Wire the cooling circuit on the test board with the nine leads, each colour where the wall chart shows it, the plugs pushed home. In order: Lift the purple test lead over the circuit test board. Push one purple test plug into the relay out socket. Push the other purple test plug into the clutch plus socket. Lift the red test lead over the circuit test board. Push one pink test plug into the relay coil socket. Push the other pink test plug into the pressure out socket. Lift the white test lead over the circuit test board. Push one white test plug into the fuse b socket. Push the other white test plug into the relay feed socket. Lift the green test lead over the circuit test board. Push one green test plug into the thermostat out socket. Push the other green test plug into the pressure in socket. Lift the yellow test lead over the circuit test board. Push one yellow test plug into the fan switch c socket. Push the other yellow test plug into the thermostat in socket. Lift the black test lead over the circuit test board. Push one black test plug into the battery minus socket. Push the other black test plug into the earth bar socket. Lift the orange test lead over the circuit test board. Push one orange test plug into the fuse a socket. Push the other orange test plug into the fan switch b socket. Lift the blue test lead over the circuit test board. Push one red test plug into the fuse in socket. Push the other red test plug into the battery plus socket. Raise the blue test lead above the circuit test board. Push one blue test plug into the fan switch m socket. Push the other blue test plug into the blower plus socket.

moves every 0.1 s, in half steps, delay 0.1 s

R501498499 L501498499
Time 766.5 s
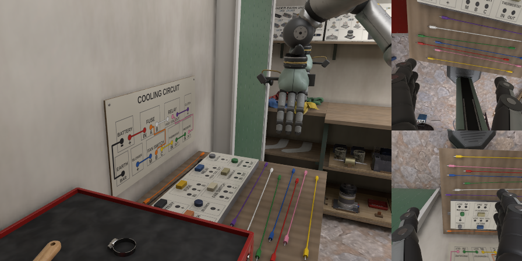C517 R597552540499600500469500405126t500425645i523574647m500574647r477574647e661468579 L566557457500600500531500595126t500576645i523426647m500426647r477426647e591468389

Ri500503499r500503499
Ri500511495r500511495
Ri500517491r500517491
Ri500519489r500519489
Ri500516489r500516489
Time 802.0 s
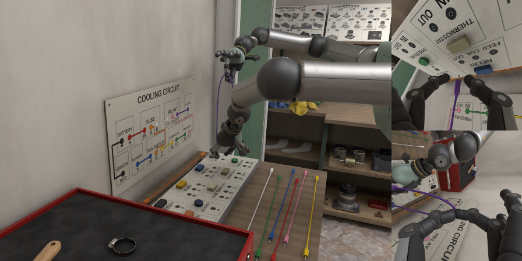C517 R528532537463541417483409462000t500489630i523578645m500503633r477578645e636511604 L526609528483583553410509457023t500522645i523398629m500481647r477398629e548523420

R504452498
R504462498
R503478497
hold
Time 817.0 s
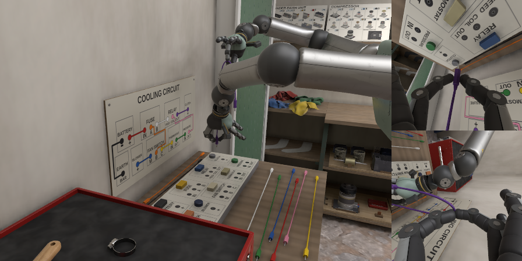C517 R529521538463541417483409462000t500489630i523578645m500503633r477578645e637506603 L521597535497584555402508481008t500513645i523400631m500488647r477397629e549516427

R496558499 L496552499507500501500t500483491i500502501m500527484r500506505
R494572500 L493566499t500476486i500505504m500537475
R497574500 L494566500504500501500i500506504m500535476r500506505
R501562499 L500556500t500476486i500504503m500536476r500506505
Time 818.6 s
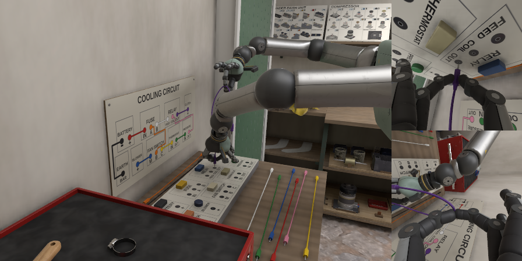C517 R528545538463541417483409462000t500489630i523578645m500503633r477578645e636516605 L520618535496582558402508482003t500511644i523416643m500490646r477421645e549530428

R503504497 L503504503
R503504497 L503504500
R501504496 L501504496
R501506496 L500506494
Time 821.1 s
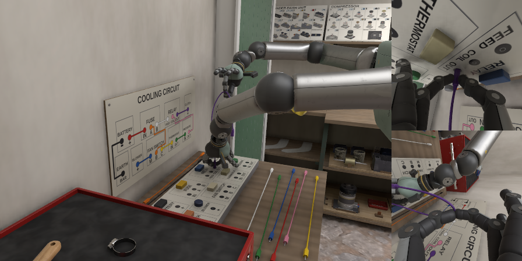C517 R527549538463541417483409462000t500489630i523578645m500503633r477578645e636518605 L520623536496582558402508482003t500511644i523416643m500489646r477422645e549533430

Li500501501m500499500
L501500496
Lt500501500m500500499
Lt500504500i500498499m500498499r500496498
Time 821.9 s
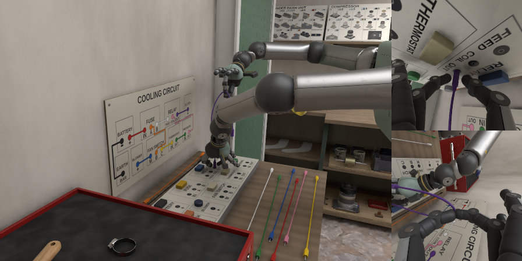C517 R527549538463541417483409462000t500489630i523578645m500503633r477578645e636518605 L520623535496582558402508482019t500519644i523410639m500482646r477412640e549533430

Li500495496r500490492
Li500496497
Li500495496
R501498499 L504494490i500495495
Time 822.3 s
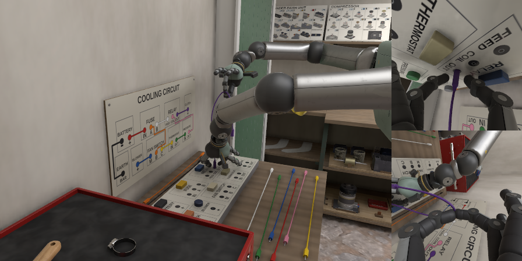C517 R527549538463541417483409462000t500489630i523578645m500503633r477578645e636518605 L520623535496582558402508482024t500521644i523403634m500479646r477399630e549533430

R506500505 L509484467r500499499
R509502511 L517474447500496500500
L541460445499488499500
L566450453497480497500e495466444
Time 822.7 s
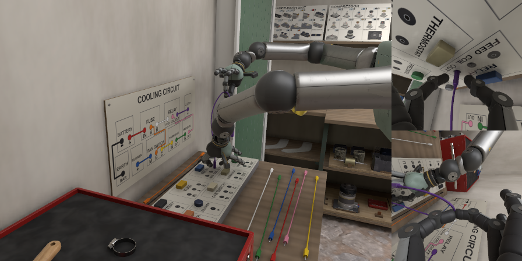C517 R528550540463541417483409462000t500489630i523578645m500503633r477578645e637518606 L521620529495582557402508480024t500521644i523398630m500479646r477398629e548530423

Re493500496 L578444464497476497500e499462460
L577446474497476497500
L561448491497480497500
R501500499 L543448507499484499500
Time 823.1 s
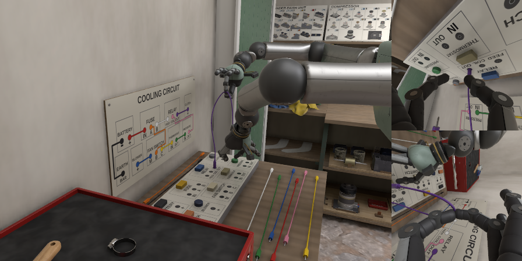C517 R528550540463541417483409462000t500489630i523578645m500503633r477578645e637518606 L536609521487583555407509464024t500521644i523398629m500479646r477398629e548523412

L516460521499490499500
L496472524
L493486516
L497494503
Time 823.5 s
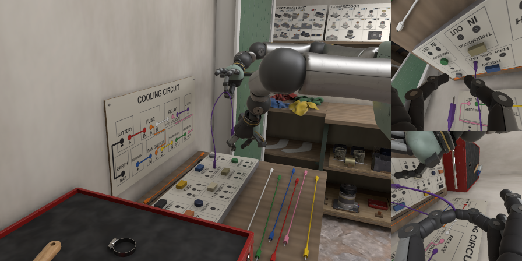C517 R528550540463541417483409462000t500489630i523578645m500503633r477578645e637518606 L541601525483583553410509457024t500521644i523398629m500479646r477398629e548518416

hold
hold
hold
R501498499
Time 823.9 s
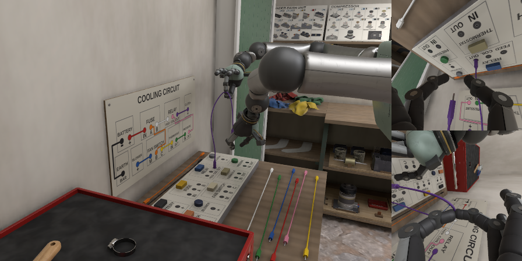C517 R528550540463541417483409462000t500489630i523578645m500503633r477578645e637518606 L540600525483583553410509457024t500521644i523398629m500479646r477398629e548518417

hold
L501498499
L501498499
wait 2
L496478507500510500500
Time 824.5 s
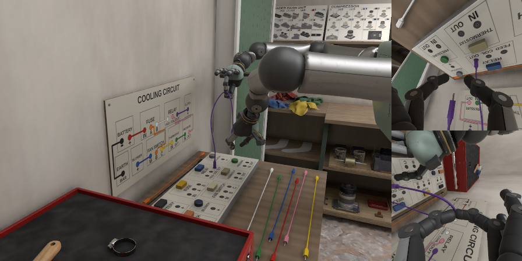C517 R528550540463541417483409462000t500489630i523578645m500503633r477578645e637518606 L540600526483583552410509457024t500521644i523398629m500479646r477398629e548518417

L489456517500518500500
L485450525500518500500e505470518
L487456529500516500500
L488466530
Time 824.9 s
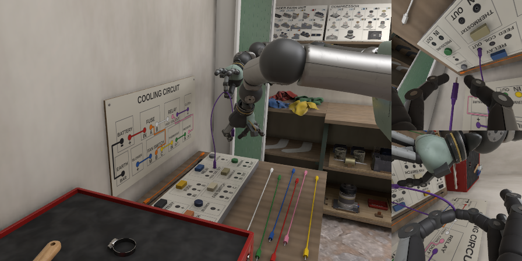C517 R528550540463541417483409462000t500489630i523578645m500503633r477578645e637518606 L538592530489583554406509467024t500521644i523398629m500479646r477398629e549514419

L492480526
L495490514
hold
hold
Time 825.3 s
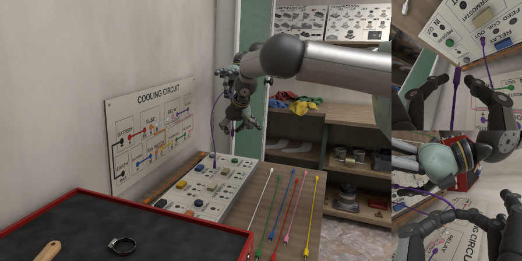C517 R528550540463541417483409462000t500489630i523578645m500503633r477578645e637518606 L536588535491584554405509470024t500521644i523398629m500479646r477398629e549511424

hold
hold
hold
L505498494500492500500t500498500m500503500
L507496490500484500500t500496500m500505500
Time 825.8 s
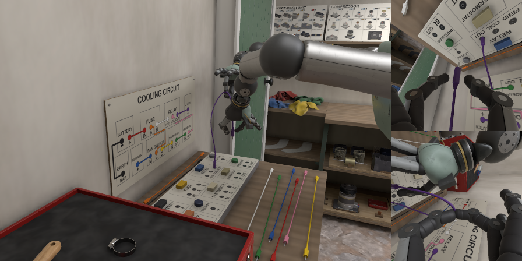C517 R528550540463541417483409462000t500489630i523578645m500503633r477578645e637518606 L536588535490584554405509469024t500521644i523398629m500479646r477398629e549511424

L505496491500486500500
Lt500497501m500505500
Lt500496501m500505500
L500500497m500505500
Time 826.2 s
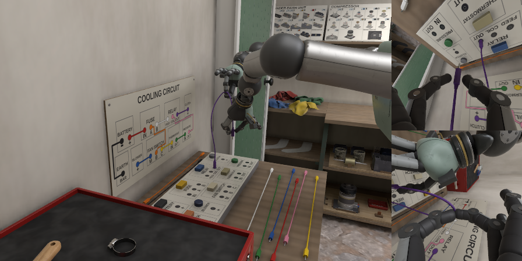C517 R528550540463541417483409462000t500489630i523578645m500503633r477578645e637518606 L536588534486584553408509462016t500518644i523398629m500484646r477398629e549511424

Lt500495500m500505500
R500502500 L501504501t500494500m500505500
R496518519 L496516519t500499500m500501500
R491538541 L491532541501502501500t500491496i500501502m500515493r500502502
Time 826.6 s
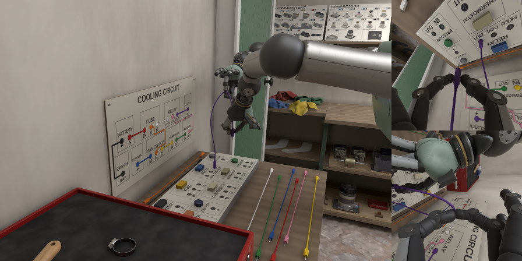C517 R528550541463541417483409462000t500489630i523578645m500503633r477578645e637518606 L536589534486584553408509462008t500514645i523398629m500489647r477398629e549511424

R486554558e484508496 L486544558t500482490i500503503m500528483r500506505
R484560564 L485550566500504500500t500475486i500506505m500536476r500506505
R484558564 L486552567i500506505r500506505
R485556560500502500500 L486554561501502501500i500506505r500506505
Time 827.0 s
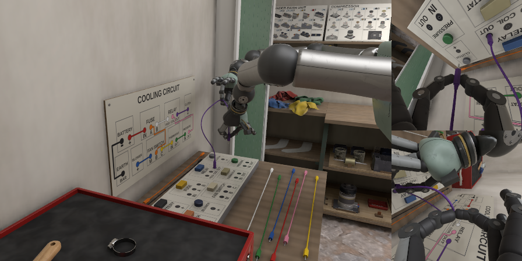C517 R525561553463541417483409462000t500489630i523578645m500503633r477578645e635520605 L533598546487584553407509464004t500512644i523400632m500491646r477402633e551518436

R489556550 L489556550i500506505r500507505
R493556534500500500500 L494554536501502501500i500507505r500507505
R496552519 L498550517i500507504r500507504e515532536
R500540503 L499538504i500506504r500506504
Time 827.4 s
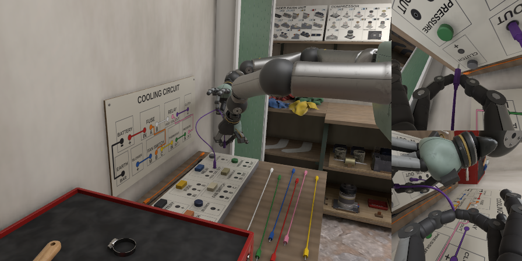C517 R522574564462541417483409463000t500489630i523578645m500503633r477578645e630525602 L530611558488584553407509465004t500512644i523408637m500491646r477409639e556527450

R501520496 L501520496i500507504r500505503
R503504494 Li500507504r500505503
L501498496i500504502r500502501
Li500503502r500502501
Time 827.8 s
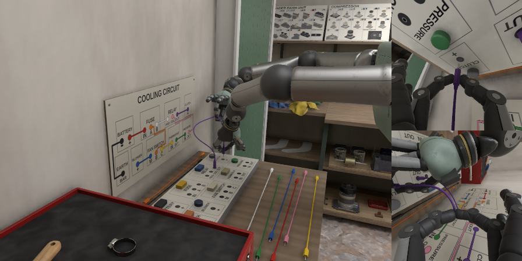C517 R522580565462541417483409463000t500489630i523578645m500503633r477578645e628528602 L530616559488583554407508465004t500512644i523416643m500491646r477416643e556530451

R501498499
hold
R500502497503500500500 L503502494499500504500i500500499r500501500
R497506497507500498500 L504508493497500509500
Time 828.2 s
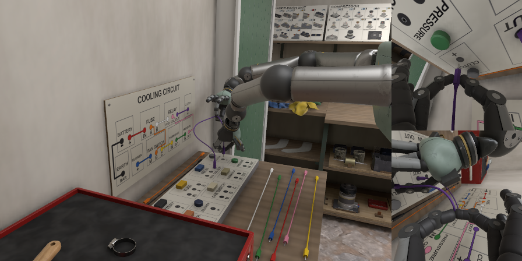C517 R522580565462541417483409463000t500489630i523578645m500503633r477578645e628528602 L530617559488583554407508465004t500512644i523419644m500491646r477417643e556530451

R493512496510500498500 L501508496i500500499r500502501
R491516497511500497500 L500508500499500501500i500503501r500503501
R490520499514502497500 L500506503
R489522498516502498500 L500506503
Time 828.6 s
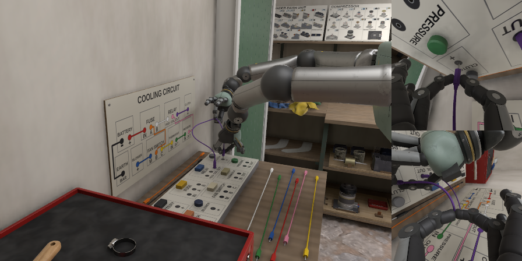C517 R520583565463547420482412457000t500489630i523578645m500503633r477578645e626526600 L530619559484584552406504465004t500512644i523420644m500491646r477420644e557531452

R489522498516502498500 L501504499
R487522496517500497500 L504504496
R487524496517500497500 L503506494
R487526496517502497500 L501508493
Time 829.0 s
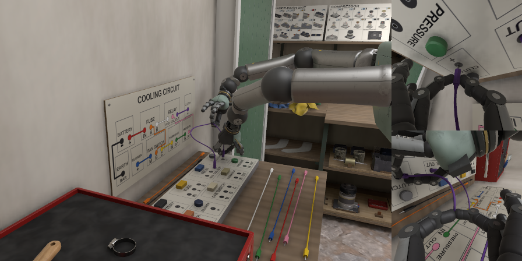C517 R517589566463556426479417447000t500489630i523578645m500503633r477578645e621524598 L530620559484584552406504465004t500512644i523422645m500491646r477422645e557532453

R487524499517502497500 L501512496
R487522499515500495500 L501516496
R489522498515500495500 L501520493
R489522498515502495500 L503520491
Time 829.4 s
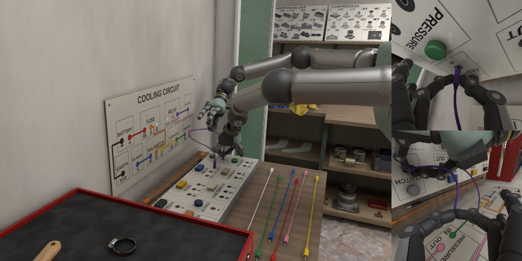C517 R514595566465566433477425438000t500489630i523578645m500503633r477578645e616523594 L530622559484583553406504465003t500512644i523422645m500490646r477422645e558533453

R489520498514502497500 L503524491
R490518499513500498500 L503526491497500500500
R491518497513500498500 L504526490
R493516499510502498500 L504524490
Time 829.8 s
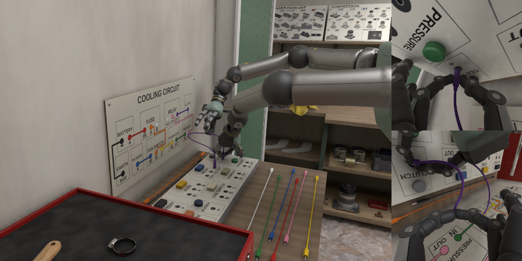C517 R512600566466573441475432431000t500489630i523578645m500503633r477578645e612522590 L530622559484583554406504465003t500511644i523422645m500490646r477422645e558534453

R491512497508502497500 L503516491
R494510497508500497500 L504502493
R496508496507500498500 L503496494
R497506497506500500500 L503492494
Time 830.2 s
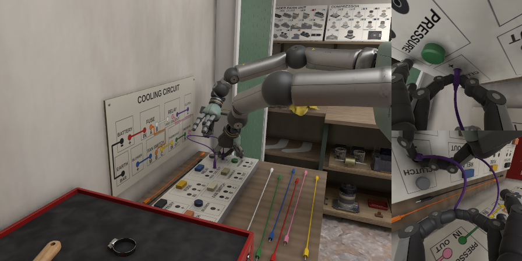C517 R510603566468578446473438427000t500489630i523578645m500503633r477578645e609522587 L530623559484583553406504465003t500511644i523422645m500490646r477422645e558534453

R500502497
L503496494
L503498494
hold
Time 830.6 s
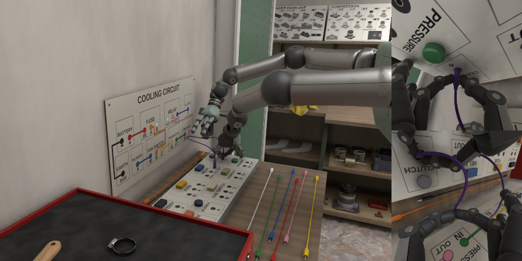C517 R509605566468579448473440425000t500489630i523578645m500503633r477578645e608522586 L530623559484584552406504465003t500512644i523422645m500490646r477422645e558534454

hold
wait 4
R504498496
hold
hold
